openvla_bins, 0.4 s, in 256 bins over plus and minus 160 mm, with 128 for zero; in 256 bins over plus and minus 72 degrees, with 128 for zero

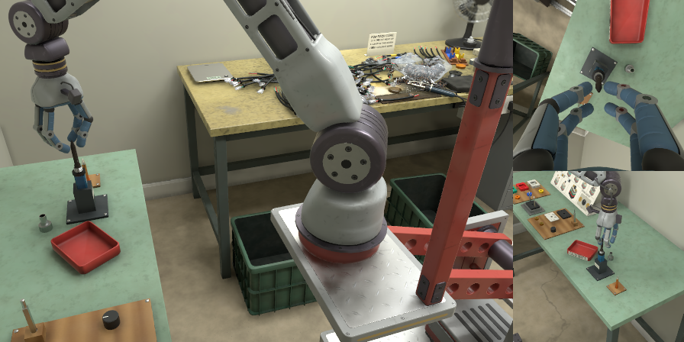R -403 -64 947, -1 86 51, -66 38 -65, 15, tips 19 -16 146, 18 16 146, -18 16 147, -18 -16 146. Camera 613, 0 -85 -52

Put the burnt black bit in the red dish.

128 132 130 128 128 128 6 128 134 128 128 123 128 128 123 128 128 132 128
